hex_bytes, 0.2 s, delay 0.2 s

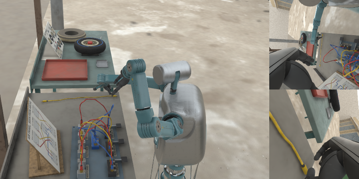R -107 1267 2177, 49 87 7, -14 1 99, 13, tips 18 27 106, 17 67 107, 6 44 74. L -46 761 1353, -59 81 1, -11 -6 -99, 96, tips 15 12 123, 21 -106 124, 4 -106 125. Base. Camera 2153, 3 49 87, 100 -7 0

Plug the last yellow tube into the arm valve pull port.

7FF8118278087D280DDE2800800800800800800800800800800800800800800800000800800800800800800800800800800800800
